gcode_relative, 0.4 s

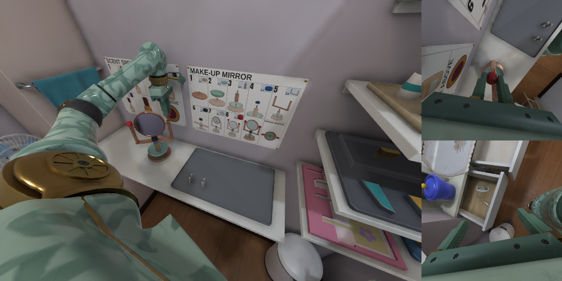R 262 -271 953, -4 -54 -84, -75 57 -33, 110. L 388 570 1147, 1 -2 -100, -82 -57 0, 23. Base. Head 42 41. Camera 106 57 1457, 56 51 -65, 67 -74 0

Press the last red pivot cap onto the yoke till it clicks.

T2 G91 G1 X1.0 Y6.4 Z-8.5 A0.2 B0.0 C-0.7 S12.7
